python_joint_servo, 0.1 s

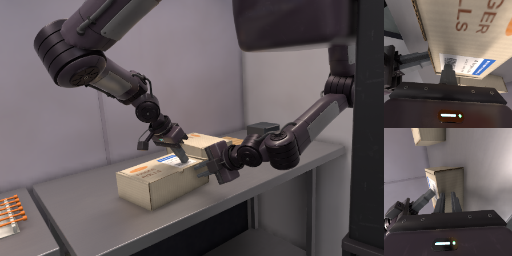R joints -2 18 -78 88 67 -21 -68, 382 -21 63, 90 4 -44, -44 -2 -90, 14. L joints 52 30 -80 83 -54 -5 41, 443 -13 94, -5 -53 -84, 100 0 -6, 0. Torso joints 931. Base. Camera -213 564 367, 71 -67 -20, -70 -71 -7
right.servo_j([-0.031, 0.315, -1.366, 1.533, 1.171, -0.369, -1.191])
right.gripper.move(0.014)
left.servo_j([0.904, 0.517, -1.400, 1.455, -0.935, -0.094, 0.713])
left.gripper.move(0.000)
torso.move(0.931)
base.move(0.000, 0.000, 0.000)

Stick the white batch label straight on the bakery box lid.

right.servo_j([-0.028, 0.315, -1.364, 1.532, 1.165, -0.372, -1.190])
left.servo_j([0.876, 0.538, -1.404, 1.513, -0.933, -0.119, 0.734])
